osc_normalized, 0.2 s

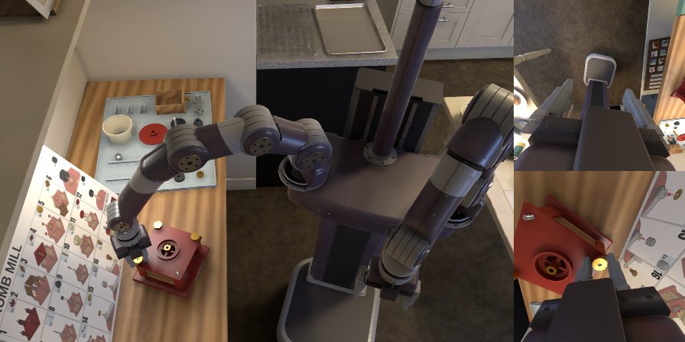R 329 -596 111, 1 0 -100, 71 -71 1, 31. L 346 56 336, 0 0 -100, 0 -100 0, 94. Base. Camera 819 -92 1292, -60 -18 -78, -29 96 0

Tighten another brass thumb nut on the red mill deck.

[0.002, -0.001, -0.001, -0.008, 0.006, 0.676, 0.34, 0.000, 0.000, 0.000, 0.000, 0.000, 0.000, -1.00, 0.000, 0.000, 0.000]
